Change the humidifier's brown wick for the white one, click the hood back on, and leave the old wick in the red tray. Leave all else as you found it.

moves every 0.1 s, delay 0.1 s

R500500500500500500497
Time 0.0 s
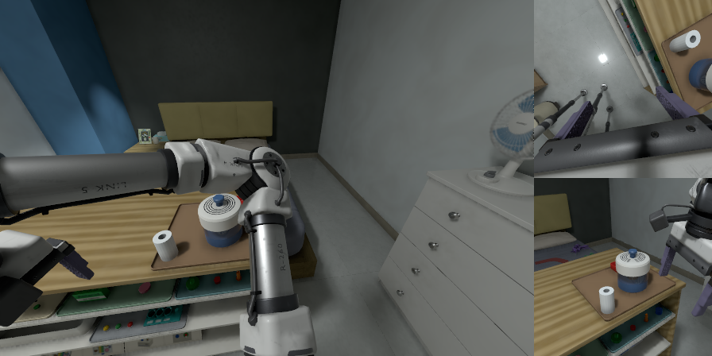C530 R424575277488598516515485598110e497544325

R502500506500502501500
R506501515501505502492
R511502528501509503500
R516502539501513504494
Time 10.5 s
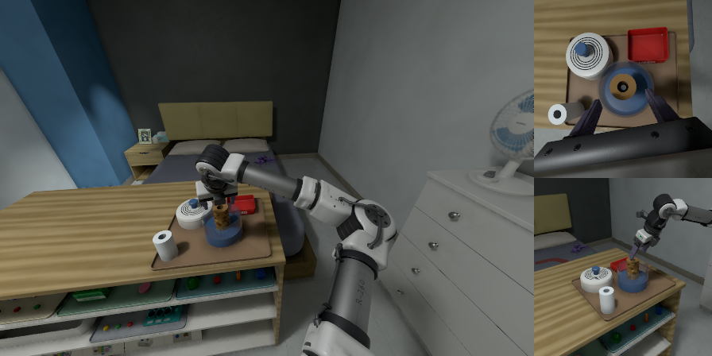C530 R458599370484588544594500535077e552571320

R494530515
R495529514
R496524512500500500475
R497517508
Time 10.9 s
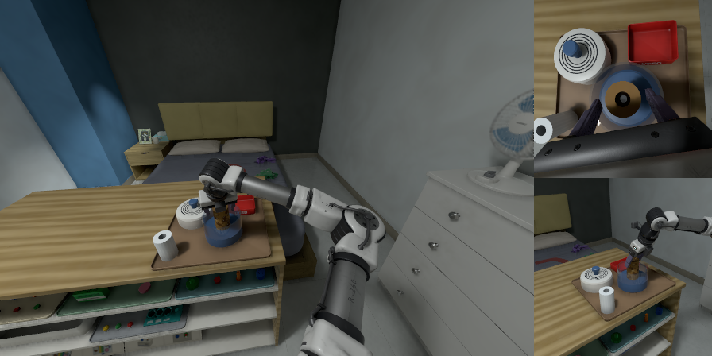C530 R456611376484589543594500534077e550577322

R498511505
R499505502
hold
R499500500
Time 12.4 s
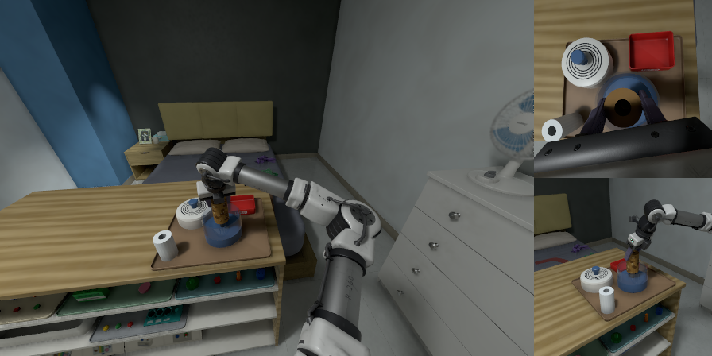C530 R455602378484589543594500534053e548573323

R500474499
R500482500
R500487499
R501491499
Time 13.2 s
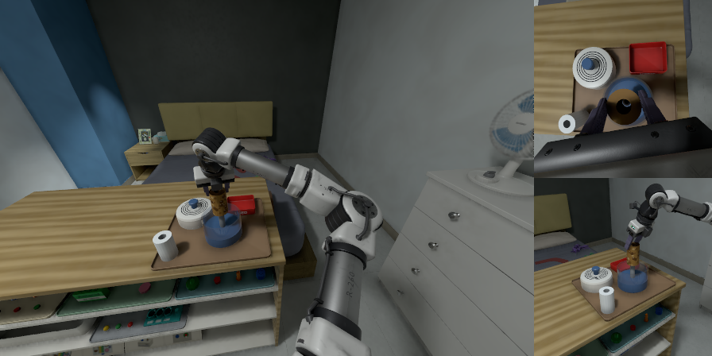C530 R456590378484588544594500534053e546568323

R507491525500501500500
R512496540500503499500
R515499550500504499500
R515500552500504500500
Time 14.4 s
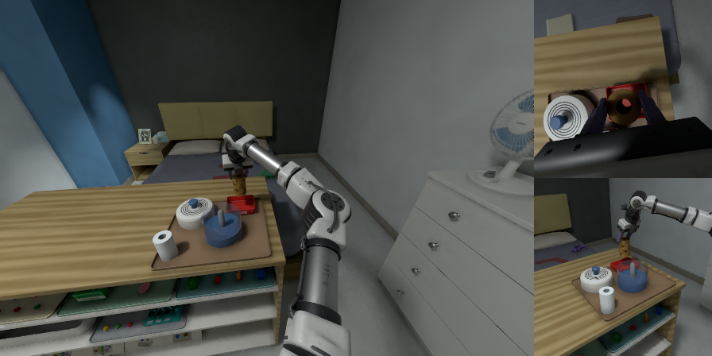C530 R467601419490588546597499524053e534572329

R500538500e504521501
R500527499e502514501
R500517499
R500513500
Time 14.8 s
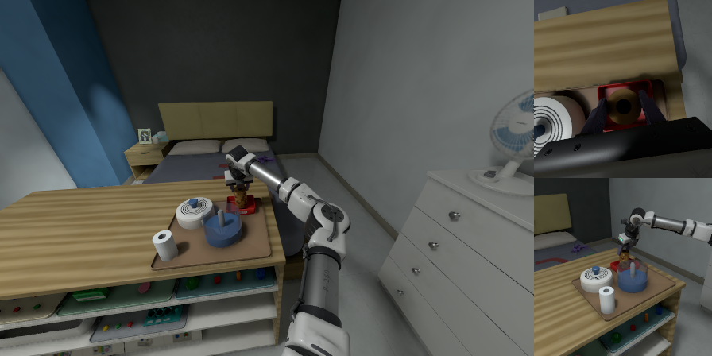C530 R467616420490588546597499524053e536581329

R500508500
R500507499499500499500
hold
hold
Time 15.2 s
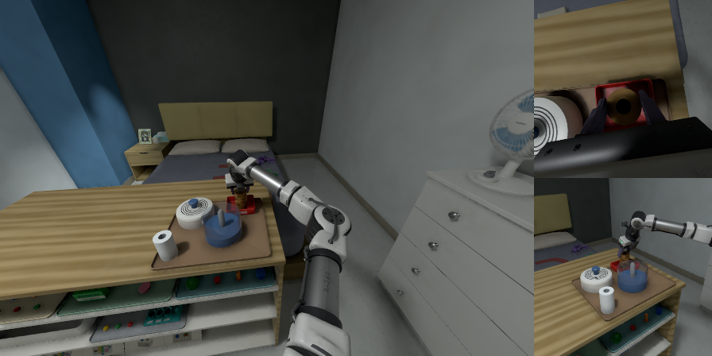C530 R467619420490588547597499524054e537582329

R499505500499500500515
hold
hold
hold
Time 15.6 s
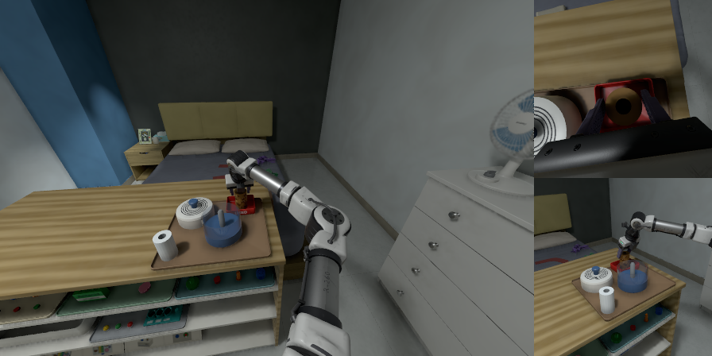C530 R467620420490588546597499524068e537583329

R500497499500500499504
R500490497
R499482493500500500506
R495475486
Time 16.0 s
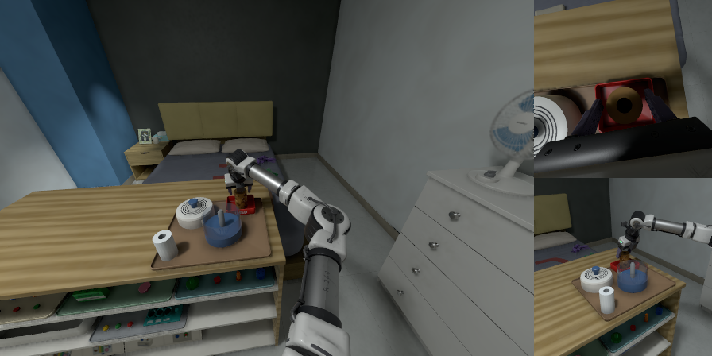C530 R467619419491588546597498524072e537582329

R490474478500499500500
R481481469500495500500
R474490463499491500500
R470497459499490500500
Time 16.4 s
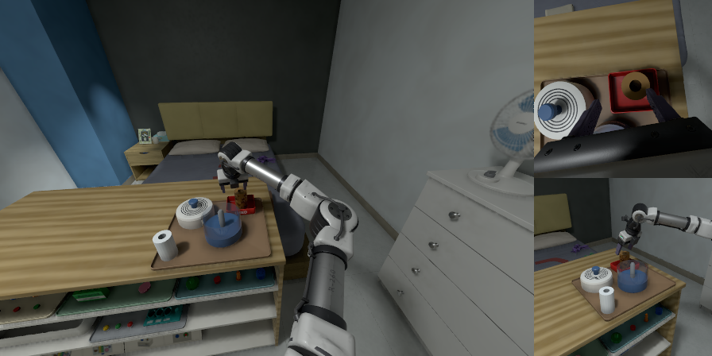C530 R463609410489588546596498526078e539577328

R468499457500491501500
R467500456500492501500
R468500457499492500500e496502502
R467500457499491500500
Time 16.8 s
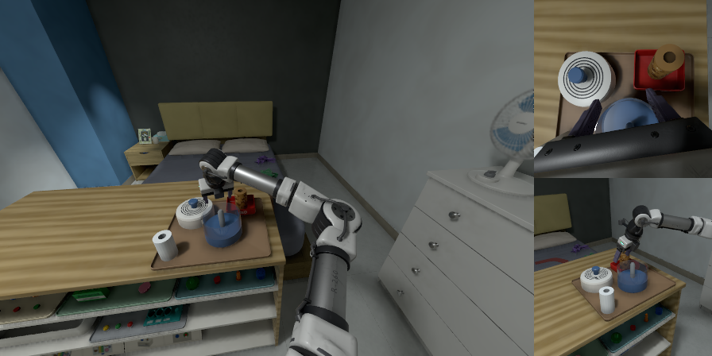C530 R449608390482588543592499540078e540577327

R467500456499491501500
R467500456500491500500
R468500457500492500500
R468500456499492500500
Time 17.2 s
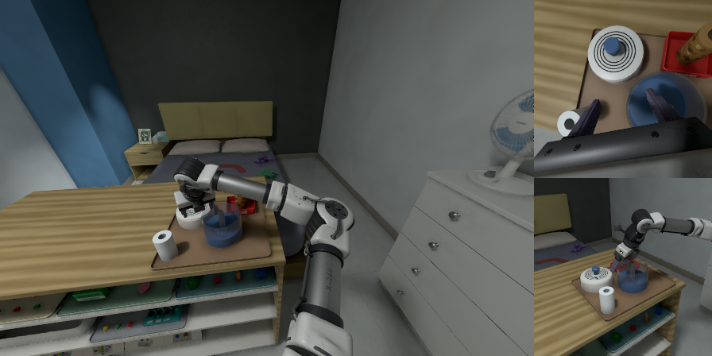C530 R435609372477588541586499552078e537577329

R468500457499492501500
R469500459500492501500
R472500463500492500500
R480500472499494500500e483502505
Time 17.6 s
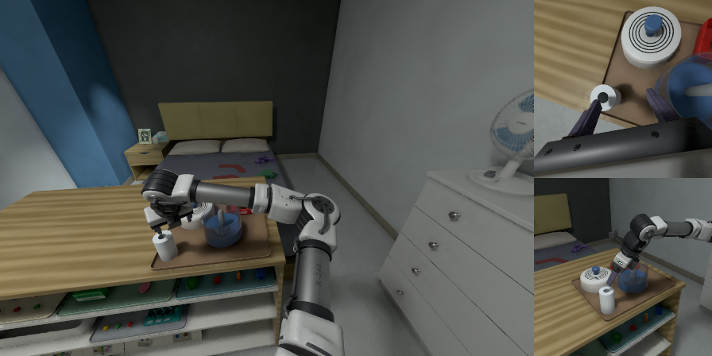C530 R422609354472588538579500561078e530575331

R487500482e490502503
R494501491500498500500e496500501
R497500496500499500500e497501501
R499500499e499500500
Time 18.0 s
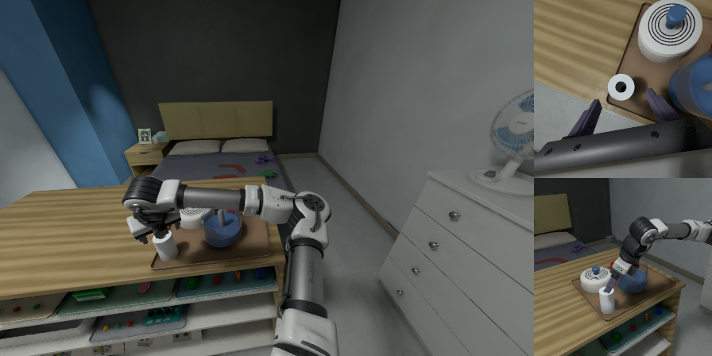C530 R418609347470589536576500564078e525575332

Re500501500
R500501501
hold
hold
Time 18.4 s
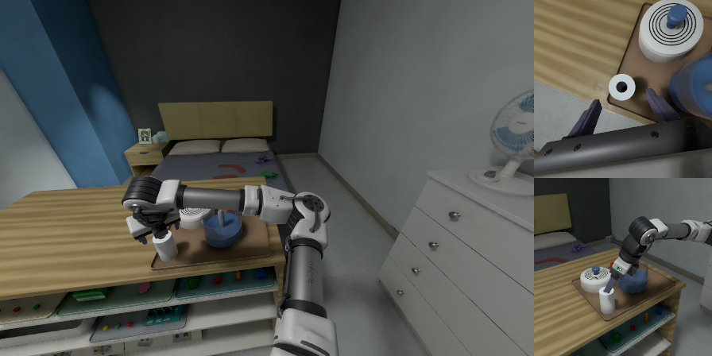C530 R417609347470589535576500565078e524575332

hold
R497508503
R494517506
R492525509
R490528511
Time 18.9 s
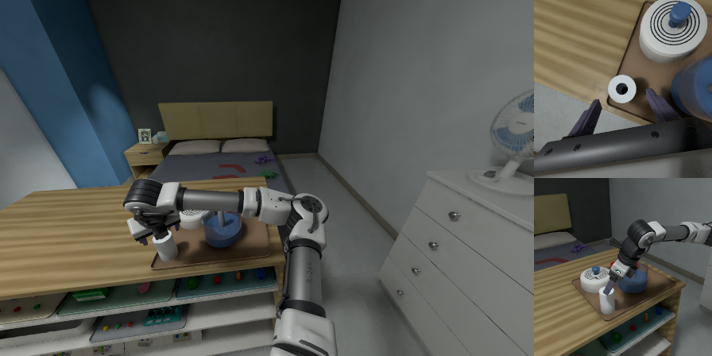C530 R416612348470589535576500565078e523577333

R491527510
R493522509500500500473
R495515507
R496510504
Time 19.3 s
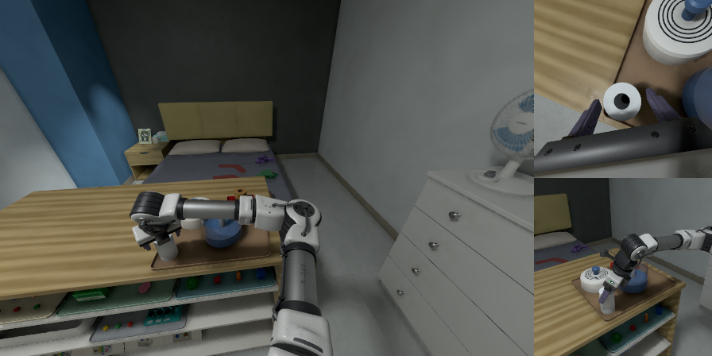C530 R413623352470589535576500565078e521582334

R498505502
hold
hold
hold
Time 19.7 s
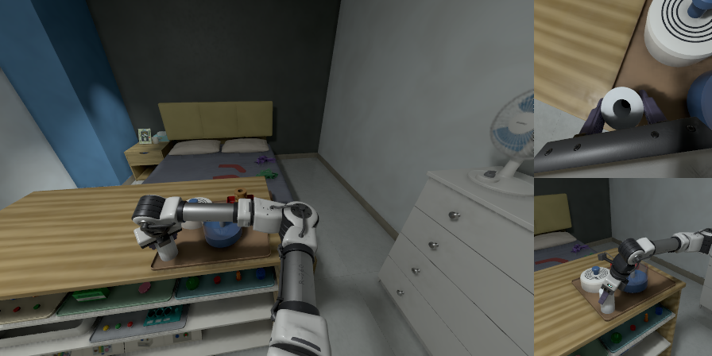C530 R411626353470589535576500565054e520583334

hold
R500500500500500500497
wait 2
R500489500
R501476500
R503463501
R506456503
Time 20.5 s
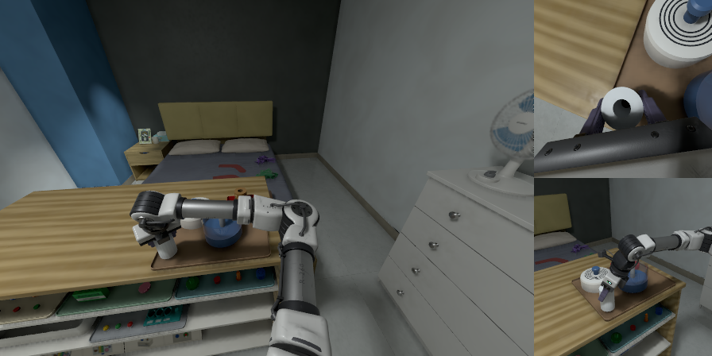C530 R412621353470589535576500565054e520581334

R512456507
R516461509
R522467512500503500500
R527472515500506500500
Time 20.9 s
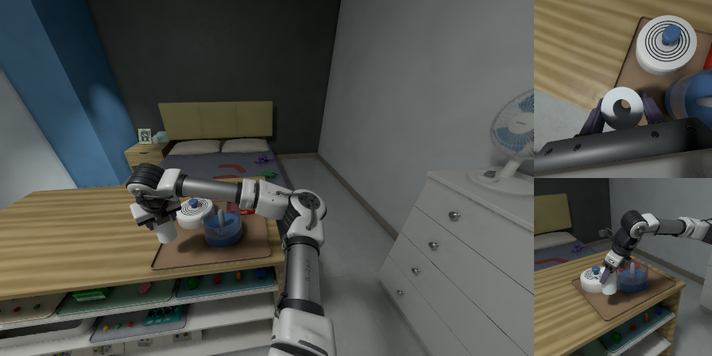C530 R416604356470589535576500565054e523572332

R533479518500509500500
R538485521500512500500e522496493
R543491524500513500500
R546495526500513500500
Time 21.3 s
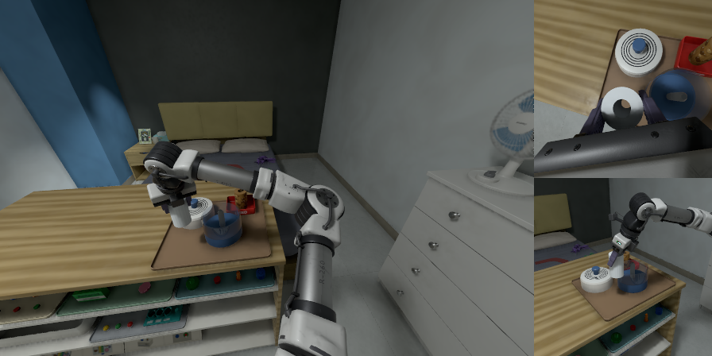C530 R429594363474589539584500555054e531569329

R548498527500512500500
R546499525500511500500
R535500519500508499500
R523500512500505499500
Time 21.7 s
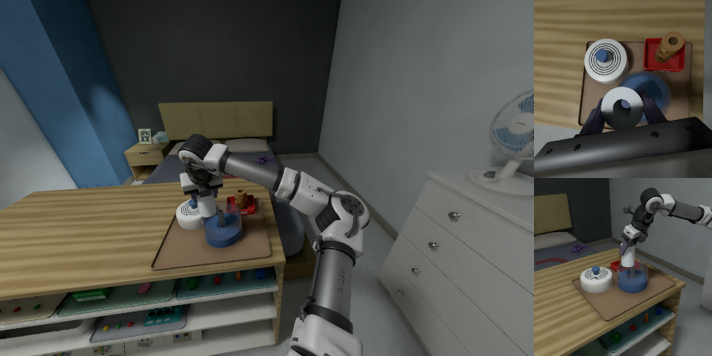C530 R448593374481589543592501539054e543570325

R512500507500503500500
R506499504
hold
hold
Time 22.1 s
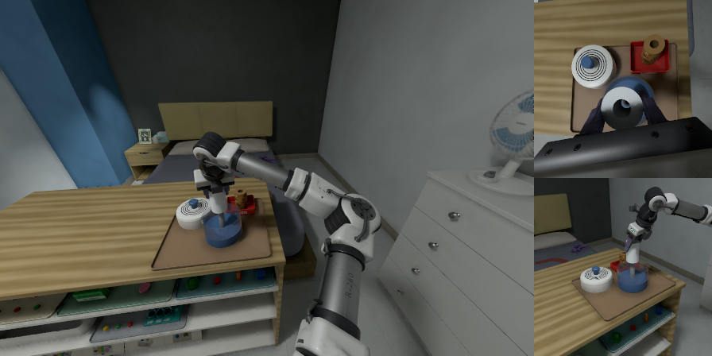C530 R455593378484589543594500534054e546570323

hold
hold
R500507500501499499500
R500513500501498499500
R500517500
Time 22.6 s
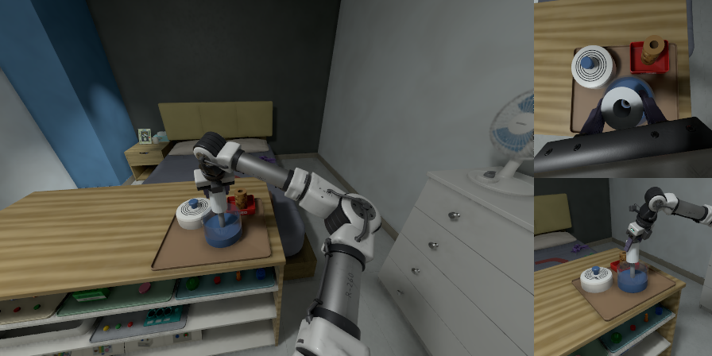C530 R455594378484588544594500535054e546570323

R500519499
R500525499
R500531500
R500535501
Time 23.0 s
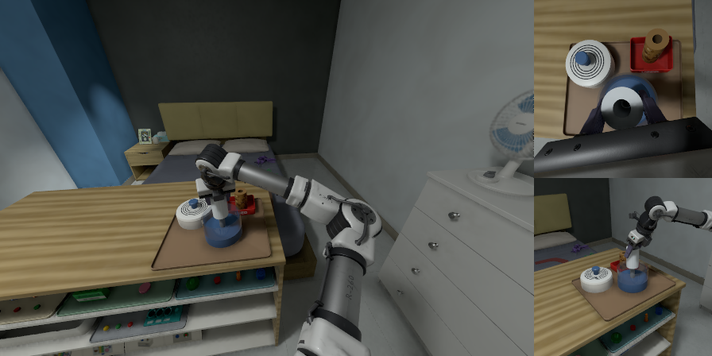C530 R455601378484588544593499536054e548574323

R500533500e503519500
R500527500500500500500e502517500
R500522500
R500513500
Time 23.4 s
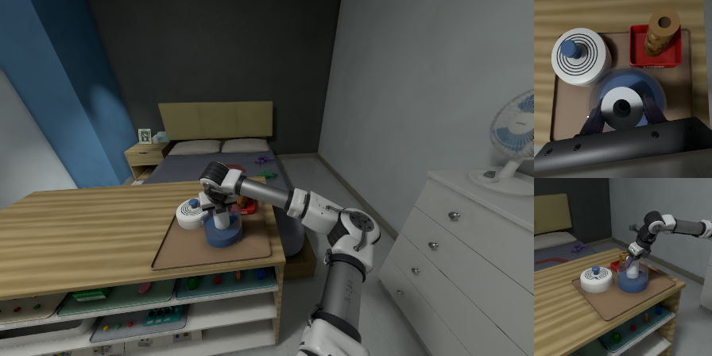C530 R455612378484588544593499536054e549581323

hold
hold
R500508500499500499514
hold
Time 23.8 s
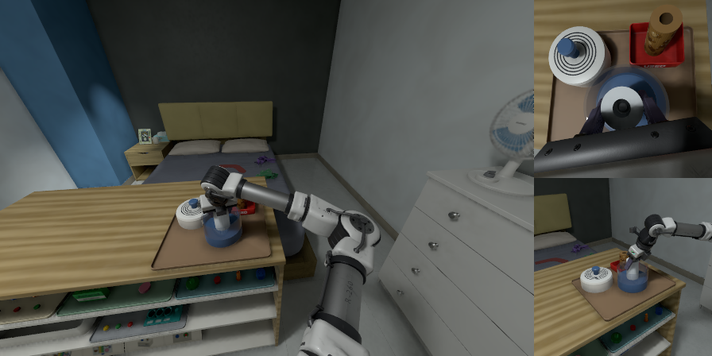C530 R455615378483588545593500536054e550582323

hold
hold
R501494498
R501485496
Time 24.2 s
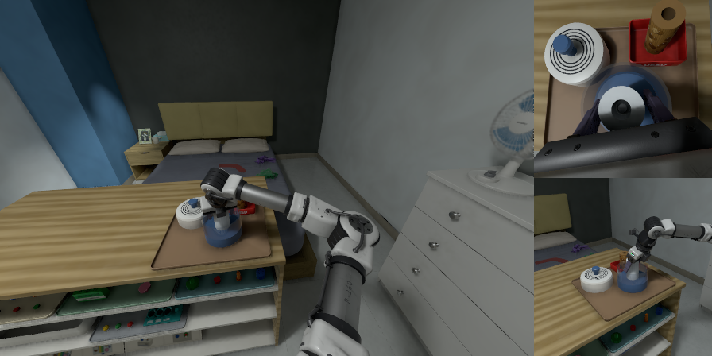C530 R455617378484588544593499536068e550582323

R502474495500500500507
R501464493
R497463496500499500500
R488471501500498500500
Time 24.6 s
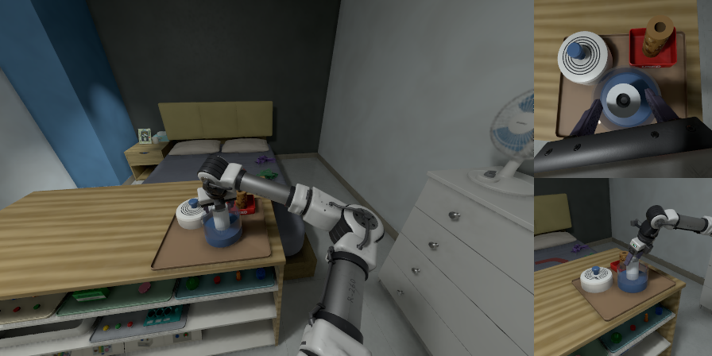C530 R456605376484588544593499536075e550577322

R478484510501497500496
R468498518501496501500
R461507523501496501492
R458511526502496501500
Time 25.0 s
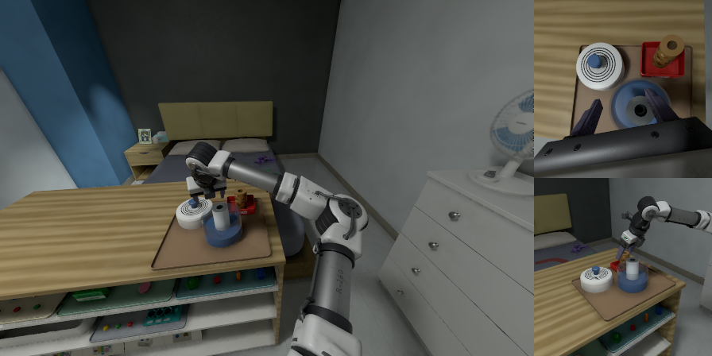C530 R445600381481588544591499540075e542572326

R458511525502496501488
R462510523502496501500
R470508519502496501500
R480506513
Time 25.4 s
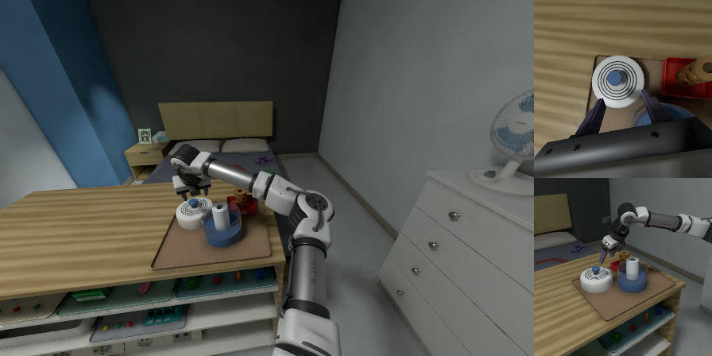C530 R429604390478587545589499546063e526573332

R489503507501499501500
R494501503
R498501502
R499501501
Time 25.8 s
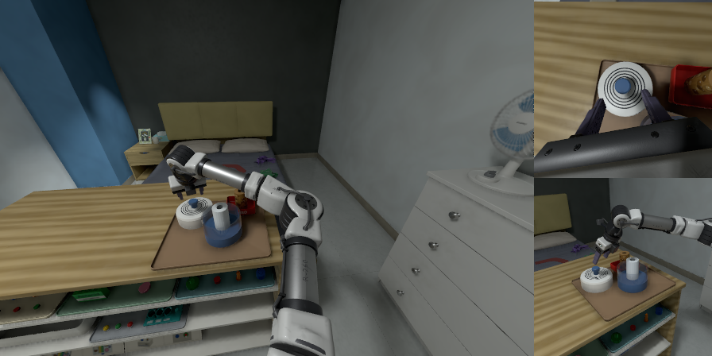C530 R424605393476586545588500547063e521574333

hold
R500501500
hold
hold
hold
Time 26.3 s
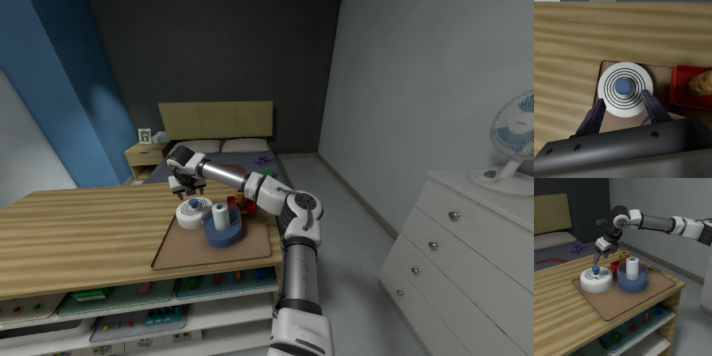C530 R424605393476586545588500547063e521575333

R497508504
R495517509
R493526513500499500500e492518503
R493528514e491518503
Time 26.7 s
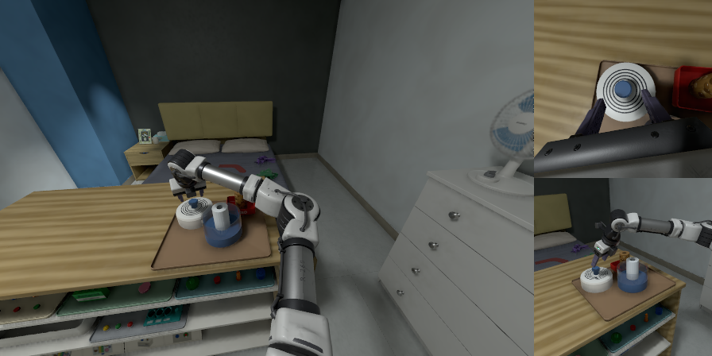C530 R422610396476586545588500547063e519576334

R493527513
R494522512500500500460
R496516509500500500460
R498510506501500500460
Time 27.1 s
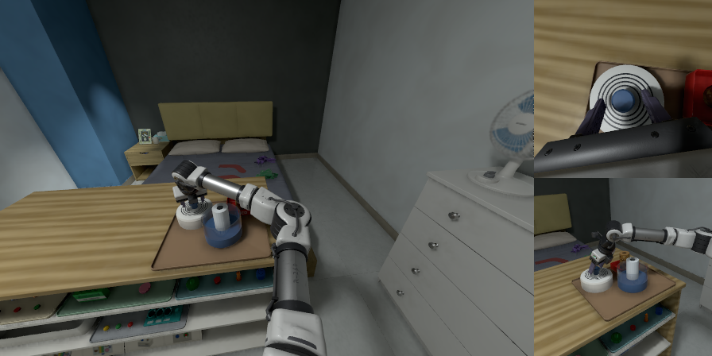C530 R420621401476586545588500548063e515583335

R498505502
hold
R500500500500500500460
R500500500500500500463
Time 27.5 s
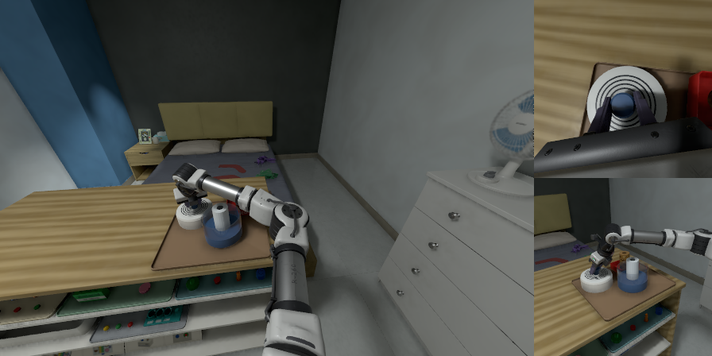C530 R419623402476586546588499548037e514585335

hold
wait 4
R500489500
R500477500
R500461500
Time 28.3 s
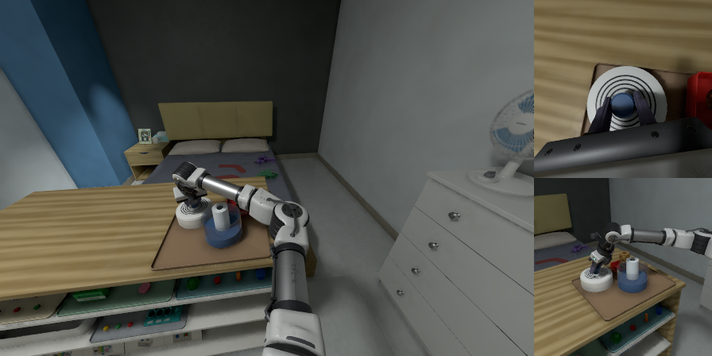C530 R419620402476586546588500548037e514584335

R501451499
R503448498
R506452496
R512460492
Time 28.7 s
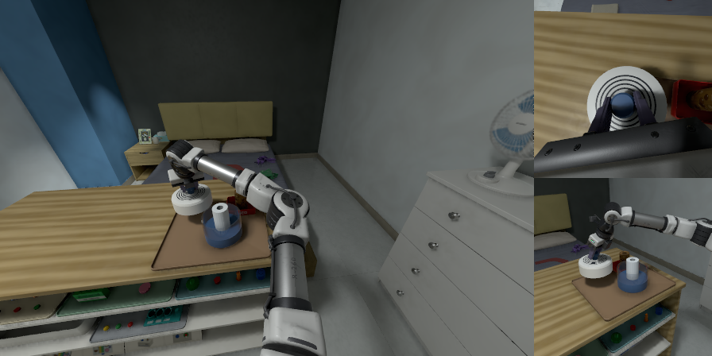C530 R420603402476586546588499548037e513574334

R517466488500501501500
R524473484500503500500
R529479480500504500500
R535487476500505500500
